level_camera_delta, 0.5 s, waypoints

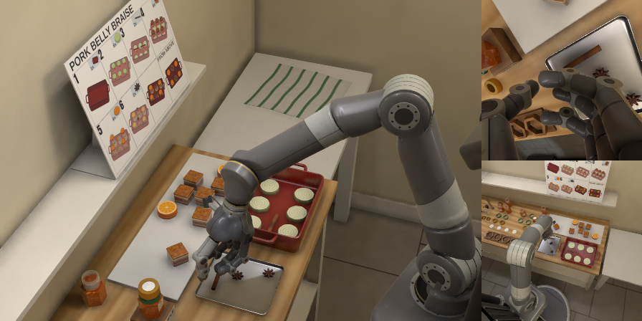R -67 1288 1119, -23 96 -17, 77 28 57, 20, tips 0 -47 176, 30 -18 147, 0 -3 167, -30 -18 147. Base. Camera 1376, -1 65 76, 100 1 0

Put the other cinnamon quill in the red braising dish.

R507504496500564500500t500500500i500499500m500501501r500499500 B499500500
